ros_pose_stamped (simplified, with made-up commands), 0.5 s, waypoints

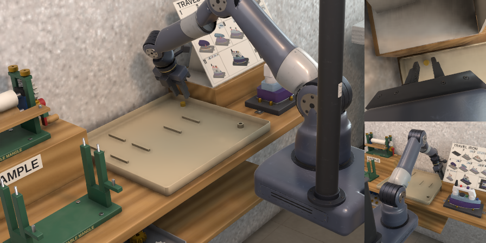R 644 -31 54, 7 -43 -90, -99 -17 1, 33. Base. Camera -758 1189 850, 68 -59 -44, -68 -73 -8
pose: {position: {x: 0.6441, y: -0.0310, z: 0.0536}, orientation: {x: 0.745, y: -0.628, z: 0.170, w: 0.148}}
gripper: {position: 0.0328}
base: {forward: 0.0000, left: 0.0000, turn_left: 0.000}

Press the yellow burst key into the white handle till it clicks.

pose: {position: {x: 0.6439, y: -0.0309, z: 0.0268}, orientation: {x: 0.745, y: -0.628, z: 0.170, w: 0.147}}
base: {forward: -0.0001, left: 0.0000, turn_left: 0.000}
